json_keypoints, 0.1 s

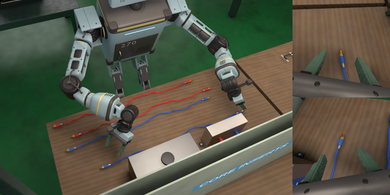R 619 -330 920, 28 -54 -79, -88 -47 1, 70. L 627 433 914, 21 57 -80, 94 -35 0, 67. Base. Camera 1114 -410 2015, -53 26 -81, 40 92 3
{"right": {"points": [585.5, -265.4, 1015.1, 658.9, -309.0, 919.6, 579.7, -351.7, 920.6]}, "left": {"points": [601.1, 364.5, 1009.7, 667.4, 417.4, 914.3, 585.8, 447.6, 914.1]}, "base": [0.0, 0.0, 0.000]}

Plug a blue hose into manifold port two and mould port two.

{"right": {"points": [605.8, -270.7, 995.1, 671.0, -324.2, 899.6, 590.7, -354.8, 900.5]}, "left": {"points": [616.7, 363.8, 996.7, 676.5, 424.0, 901.3, 592.1, 444.7, 901.1]}, "base": [-0.2, 0.2, 0.000]}
